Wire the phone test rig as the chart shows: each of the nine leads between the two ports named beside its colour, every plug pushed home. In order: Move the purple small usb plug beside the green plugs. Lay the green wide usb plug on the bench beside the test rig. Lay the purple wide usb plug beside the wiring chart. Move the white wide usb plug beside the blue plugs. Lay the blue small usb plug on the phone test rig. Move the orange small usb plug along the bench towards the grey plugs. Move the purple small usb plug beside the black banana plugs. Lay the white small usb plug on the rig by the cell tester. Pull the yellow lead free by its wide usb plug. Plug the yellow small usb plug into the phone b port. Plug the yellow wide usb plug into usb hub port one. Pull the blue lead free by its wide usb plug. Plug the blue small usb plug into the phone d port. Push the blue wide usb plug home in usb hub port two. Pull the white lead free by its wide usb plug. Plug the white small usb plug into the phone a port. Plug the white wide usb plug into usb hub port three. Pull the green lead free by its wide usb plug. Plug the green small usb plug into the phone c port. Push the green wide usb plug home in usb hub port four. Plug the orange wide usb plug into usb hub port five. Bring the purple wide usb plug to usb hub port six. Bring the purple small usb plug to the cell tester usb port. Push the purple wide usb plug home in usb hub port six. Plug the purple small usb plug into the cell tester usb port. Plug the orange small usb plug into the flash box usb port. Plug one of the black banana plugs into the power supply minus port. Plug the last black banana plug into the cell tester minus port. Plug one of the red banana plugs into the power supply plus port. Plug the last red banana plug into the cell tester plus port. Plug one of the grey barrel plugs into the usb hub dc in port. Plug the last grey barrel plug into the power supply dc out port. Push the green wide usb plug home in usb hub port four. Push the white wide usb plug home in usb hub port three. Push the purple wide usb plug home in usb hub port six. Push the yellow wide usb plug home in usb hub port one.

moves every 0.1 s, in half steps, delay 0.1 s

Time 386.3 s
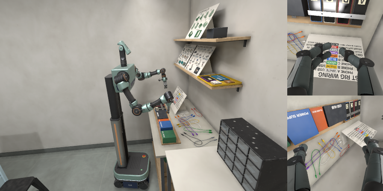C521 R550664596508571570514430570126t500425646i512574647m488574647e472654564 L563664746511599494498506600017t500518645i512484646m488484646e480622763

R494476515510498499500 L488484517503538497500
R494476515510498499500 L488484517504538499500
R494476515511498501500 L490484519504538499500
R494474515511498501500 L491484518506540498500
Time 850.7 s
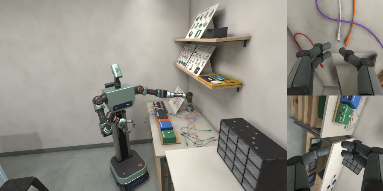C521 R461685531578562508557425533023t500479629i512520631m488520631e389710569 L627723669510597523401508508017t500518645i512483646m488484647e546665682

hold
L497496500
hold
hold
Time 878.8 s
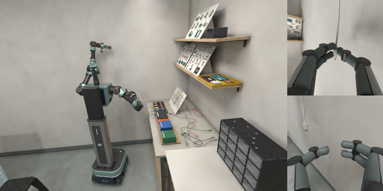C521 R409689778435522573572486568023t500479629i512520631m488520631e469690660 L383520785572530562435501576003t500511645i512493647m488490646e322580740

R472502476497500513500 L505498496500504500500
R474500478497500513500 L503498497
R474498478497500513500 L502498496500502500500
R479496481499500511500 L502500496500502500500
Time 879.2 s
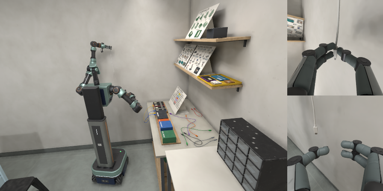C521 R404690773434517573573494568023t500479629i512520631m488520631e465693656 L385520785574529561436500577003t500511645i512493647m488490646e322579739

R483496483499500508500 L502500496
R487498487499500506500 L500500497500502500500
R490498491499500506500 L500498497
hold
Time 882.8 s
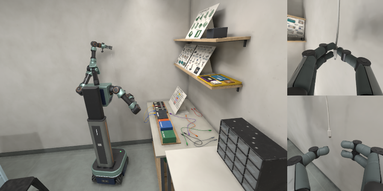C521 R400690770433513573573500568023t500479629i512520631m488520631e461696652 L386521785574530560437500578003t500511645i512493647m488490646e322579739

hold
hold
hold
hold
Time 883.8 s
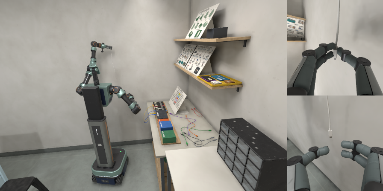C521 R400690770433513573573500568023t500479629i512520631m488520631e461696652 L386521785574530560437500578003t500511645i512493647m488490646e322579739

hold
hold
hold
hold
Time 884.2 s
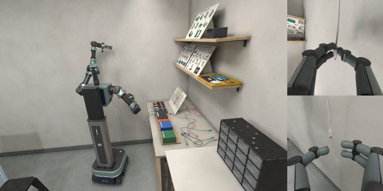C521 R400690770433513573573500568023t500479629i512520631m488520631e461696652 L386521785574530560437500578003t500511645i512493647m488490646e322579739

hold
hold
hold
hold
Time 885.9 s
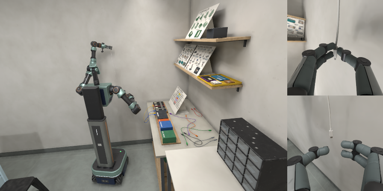C521 R400690770433513573573500568023t500479629i512520631m488520631e461696652 L386521785574530560437500578003t500511645i512493647m488490646e322579739

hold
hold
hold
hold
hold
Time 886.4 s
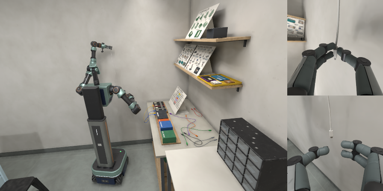C521 R400690770433513573573500568023t500479629i512520631m488520631e461696652 L386521785574530560437500578003t500511645i512493647m488490646e322579739

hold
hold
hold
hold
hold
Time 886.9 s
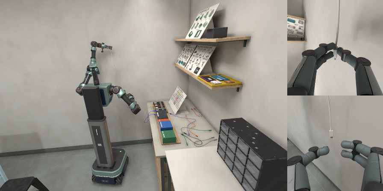C521 R400690770433513573573500568023t500479629i512520631m488520631e461696652 L386521785574530560437500578003t500511645i512493647m488490646e322579739

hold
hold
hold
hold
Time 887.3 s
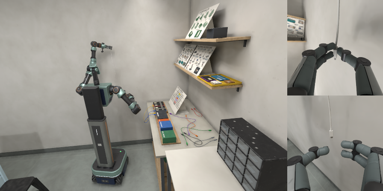C521 R400690770433513573573500568023t500479629i512520631m488520631e461696652 L386521785574530560437500578003t500511645i512493647m488490646e322579739

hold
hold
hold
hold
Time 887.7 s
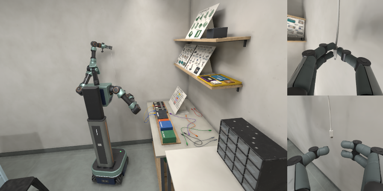C521 R400690770433513573573500568023t500479629i512520631m488520631e461696652 L386521785574530560437500578003t500511645i512493647m488490646e322579739

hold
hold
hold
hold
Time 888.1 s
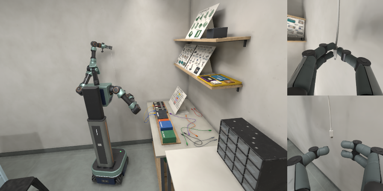C521 R400690770433513573573500568023t500479629i512520631m488520631e461696652 L386521785574530560437500578003t500511645i512493647m488490646e322579739

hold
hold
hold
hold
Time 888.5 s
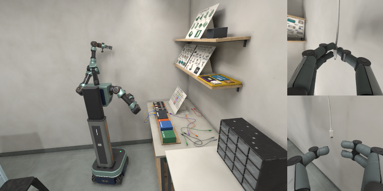C521 R400690770433513573573500568023t500479629i512520631m488520631e461696652 L386521785574530560437500578003t500511645i512493647m488490646e322579739

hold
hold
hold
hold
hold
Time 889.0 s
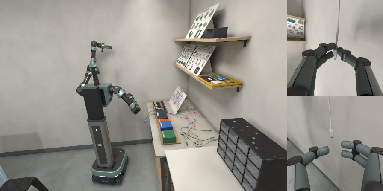C521 R400690770433513573573500568023t500479629i512520631m488520631e461696652 L386521785574530560437500578003t500511645i512493647m488490646e322579739

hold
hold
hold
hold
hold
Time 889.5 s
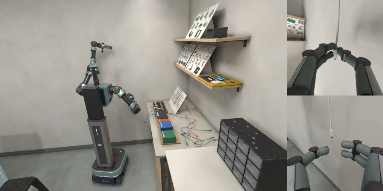C521 R400690770433513573573500568023t500479629i512520631m488520631e461696652 L386521785574530560437500578003t500511645i512493647m488490646e322579739

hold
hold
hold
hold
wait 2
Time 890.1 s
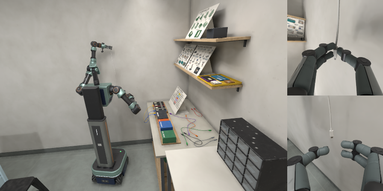C521 R400690770433513573573500568023t500479629i512520631m488520631e461696652 L386521785574530560437500578003t500511645i512493647m488490646e322579739

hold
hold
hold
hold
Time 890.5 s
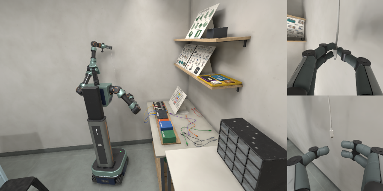C521 R400690770433513573573500568023t500479629i512520631m488520631e461696652 L386521785574530560437500578003t500511645i512493647m488490646e322579739

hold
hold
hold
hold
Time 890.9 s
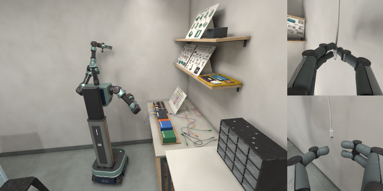C521 R400690770433513573573500568023t500479629i512520631m488520631e461696652 L386521785574530560437500578003t500511645i512493647m488490646e322579739

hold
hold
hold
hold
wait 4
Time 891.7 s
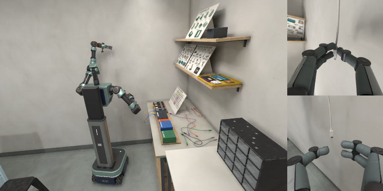C521 R400690770433513573573500568023t500479629i512520631m488520631e461696652 L386521785574530560437500578003t500511645i512493647m488490646e322579739

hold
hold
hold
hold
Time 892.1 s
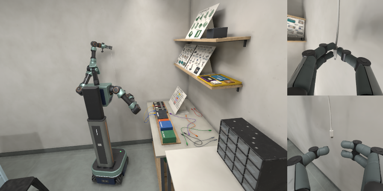C521 R400690770433513573573500568023t500479629i512520631m488520631e461696652 L386521785574530560437500578003t500511645i512493647m488490646e322579739

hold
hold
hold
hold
R496498501
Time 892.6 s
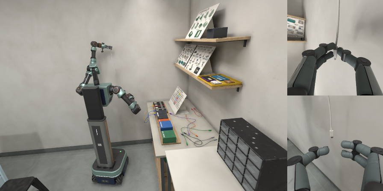C521 R400690770433513573573500568023t500479629i512520631m488520631e461696652 L386521785574530560437500578003t500511645i512493647m488490646e322579739

R477494519499490498500
R454490538496480498500
R442488549495476497500
R442488549495478497500
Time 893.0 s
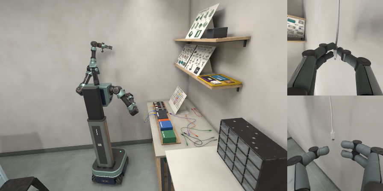C521 R396689774428514568569500573024t500479629i512520631m488520631e450706660 L386521784574530560437500578003t500511645i512493647m488490646e322579739

R450492539496484498500
R461500525 L498498494
R467504517
R472504516
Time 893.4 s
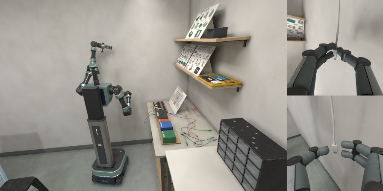C521 R385688783421517559560502580024t500479629i512520631m488520631e428715678 L386521785574530560437500578003t500511645i512493647m488490646e322579739

R479502512
R489500506
hold
hold
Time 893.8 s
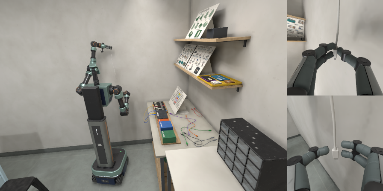C521 R381689786421517559560502580024t500479629i512520631m488520631e419717682 L386521785574530560437500578003t500511645i512493647m488490646e322579739

hold
hold
hold
hold
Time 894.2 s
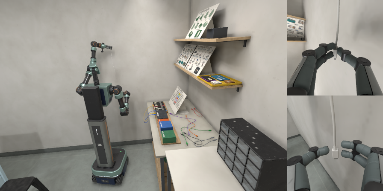C521 R381689785421517559560502580024t500479629i512520631m488520631e420717682 L386521785574530560437500578003t500511645i512493647m488490646e322579739

hold
hold
hold
hold
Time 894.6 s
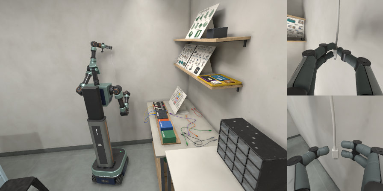C521 R381689786421517559560502580024t500479629i512520631m488520631e420717682 L386521785574530560437500578003t500511645i512493647m488490646e322579739

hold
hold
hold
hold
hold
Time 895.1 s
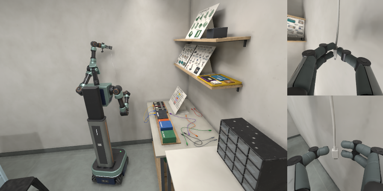C521 R381689786421517559560502580024t500479629i512520631m488520631e420717682 L386521785574530560437500578003t500511645i512493647m488490646e322579739

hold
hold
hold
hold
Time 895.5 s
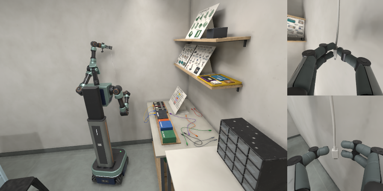C521 R381689786421517559560502580024t500479629i512520631m488520631e420717682 L386521785574530560437500578003t500511645i512493647m488490646e322579739

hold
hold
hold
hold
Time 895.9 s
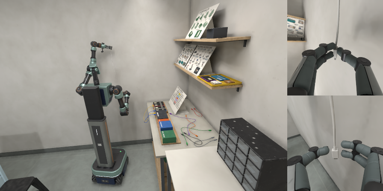C521 R381689786421517559560502580024t500479629i512520631m488520631e420717682 L386521785574530560437500578003t500511645i512493647m488490646e322579739

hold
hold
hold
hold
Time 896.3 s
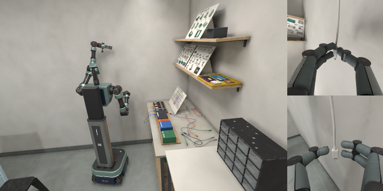C521 R381689786421517559560502580024t500479629i512520631m488520631e420717682 L386521785574530560437500578003t500511645i512493647m488490646e322579739

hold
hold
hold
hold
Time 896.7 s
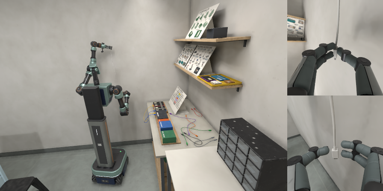C521 R381689786421517559560502580024t500479629i512520631m488520631e420717682 L386521785574530560437500578003t500511645i512493647m488490646e322579739

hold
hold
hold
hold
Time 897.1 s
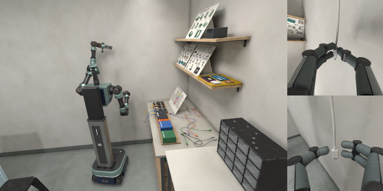C521 R381689786421517559560502580024t500479629i512520631m488520631e420717682 L386521785574530560437500578003t500511645i512493647m488490646e322579739

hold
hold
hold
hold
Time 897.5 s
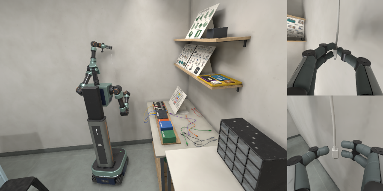C521 R381689786421517559560502580024t500479629i512520631m488520631e420717682 L386521785574530560437500578003t500511645i512493647m488490646e322579739

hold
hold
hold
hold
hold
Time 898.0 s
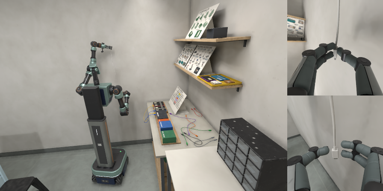C521 R381689786421517559560502580024t500479629i512520631m488520631e420717682 L386521785574530560437500578003t500511645i512493647m488490646e322579739

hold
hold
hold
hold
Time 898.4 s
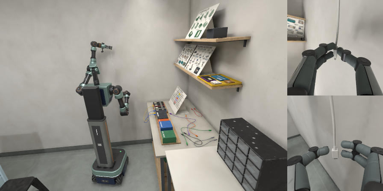C521 R381689786421517559560502580024t500479629i512520631m488520631e420717682 L386521785574530560437500578003t500511645i512493647m488490646e322579739

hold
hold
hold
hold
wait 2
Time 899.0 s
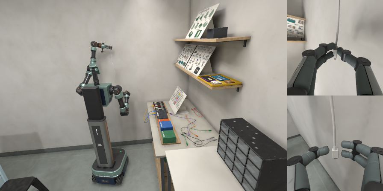C521 R381689786421517559560502580024t500479629i512520631m488520631e420717682 L386521785574530560437500578003t500511645i512493647m488490646e322579739

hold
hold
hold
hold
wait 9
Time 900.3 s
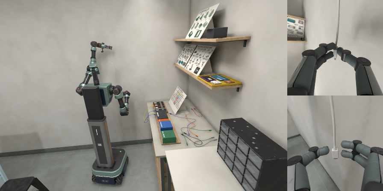C521 R381689786421517559560502580024t500479629i512520631m488520631e420717682 L386521785574530560437500578003t500511645i512493647m488490646e322579739

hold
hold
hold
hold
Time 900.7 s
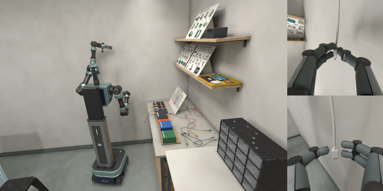C521 R381689786421517559560502580024t500479629i512520631m488520631e420717682 L386521785574530560437500578003t500511645i512493647m488490646e322579739

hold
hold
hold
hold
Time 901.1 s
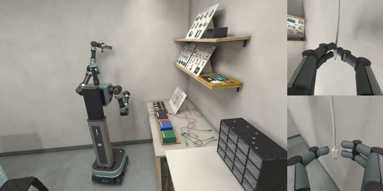C521 R381689786421517559560502580024t500479629i512520631m488520631e420717682 L386521785574530560437500578003t500511645i512493647m488490646e322579739

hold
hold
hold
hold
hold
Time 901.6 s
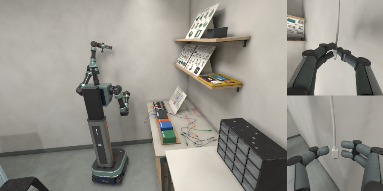C521 R381689786421517559560502580024t500479629i512520631m488520631e420717682 L386521785574530560437500578003t500511645i512493647m488490646e322579739

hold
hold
R502496496507504505500
R505494493510506509500
